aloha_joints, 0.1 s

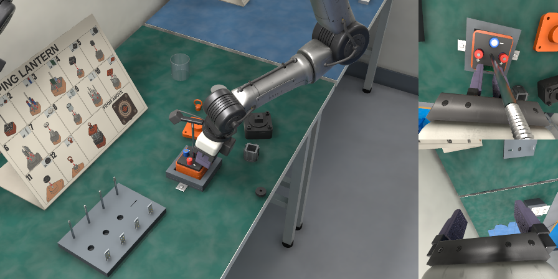R joints 47 16 -37 86 41 -115 38, 576 -150 359, 0 0 -100, 0 100 0, 94. L joints -26 18 -26 113 17 -75 118, 187 131 68, 0 -26 -97, -100 0 0, 22. Torso joints 586. Base. Camera 1008 584 1046, -63 -34 -70, -47 88 -1
[-0.446, 0.309, -0.449, 1.980, 0.295, -1.317, 2.055, 0.23, 0.823, 0.288, -0.650, 1.508, 0.720, -2.010, 0.669, 1.00, 0.586, 0.000, 0.000, 0.000]

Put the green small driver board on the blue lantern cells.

[-0.442, 0.305, -0.450, 1.958, 0.294, -1.300, 2.049, 0.13, 0.824, 0.288, -0.650, 1.508, 0.720, -2.010, 0.669, 1.00, 0.586, 0.000, 0.000, 0.000]
